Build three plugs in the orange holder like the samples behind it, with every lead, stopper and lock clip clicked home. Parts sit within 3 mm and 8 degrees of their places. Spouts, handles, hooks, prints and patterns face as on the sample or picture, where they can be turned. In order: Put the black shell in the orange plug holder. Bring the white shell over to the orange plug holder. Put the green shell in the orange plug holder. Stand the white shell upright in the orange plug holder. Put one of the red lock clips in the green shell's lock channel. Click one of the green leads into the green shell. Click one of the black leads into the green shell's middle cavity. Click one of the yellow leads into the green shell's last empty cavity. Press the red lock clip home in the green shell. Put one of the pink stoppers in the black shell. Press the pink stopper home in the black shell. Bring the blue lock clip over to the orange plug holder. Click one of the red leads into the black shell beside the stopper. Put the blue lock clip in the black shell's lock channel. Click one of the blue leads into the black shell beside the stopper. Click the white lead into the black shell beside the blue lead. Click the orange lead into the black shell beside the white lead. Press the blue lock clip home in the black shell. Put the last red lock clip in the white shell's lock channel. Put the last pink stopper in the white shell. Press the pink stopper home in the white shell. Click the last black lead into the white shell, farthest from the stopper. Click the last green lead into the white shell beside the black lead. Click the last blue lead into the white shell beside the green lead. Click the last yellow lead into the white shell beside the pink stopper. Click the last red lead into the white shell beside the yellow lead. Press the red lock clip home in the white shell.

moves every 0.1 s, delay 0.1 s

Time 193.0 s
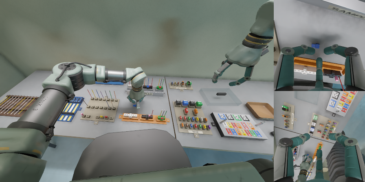C548 R596571333500600500472500404058t500463646i532519647m468518647e633528275 L499635343499600499580501560026t500521632i518489632m481489633e435558321

L499497499500522499500
L499497499500522499500
L498497500500522499500
L499497500500522499500
L499497500501521500500
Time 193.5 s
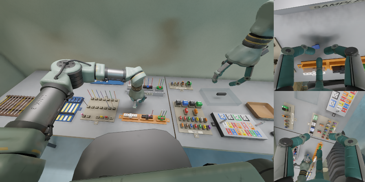C548 R596571333500600500472500404058t500463646i532519647m468518647e633528275 L499634343500600499597501525026t500521632i518489632m481489633e435555321

L499497499501518500500
L499498499500513500500
L499498499500508499500
L499498499500504500500
hold
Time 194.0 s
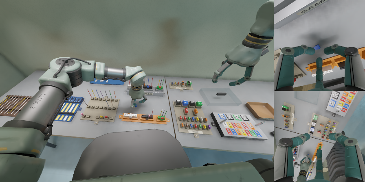C548 R596571333500600500472500404058t500463646i532519647m468518647e633528275 L498634343500600500600500503026t500521632i518489632m481489633e435554321

hold
hold
L499504499500499499500e500511500
L499510499e501514500
L499517499500498499500
